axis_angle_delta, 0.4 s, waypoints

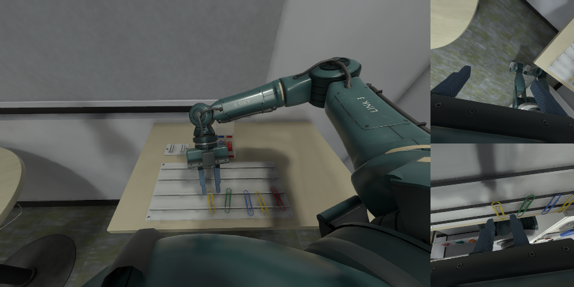R 321 -106 43, -61 14 -78, -22 -97 0, 28. L 389 395 374, 0 0 -100, 0 -100 0, 110. Base. Head -22 44. Camera 105 -31 444, 67 -27 -69, -38 -93 0

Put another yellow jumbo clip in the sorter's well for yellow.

right position: -0.5 0.4 -0.1; rotation: 0.38 0.93 0.00 1.5
left position: 0.0 0.0 0.0
base: 0.0 0.0 0.0
head: 0.1 0.0
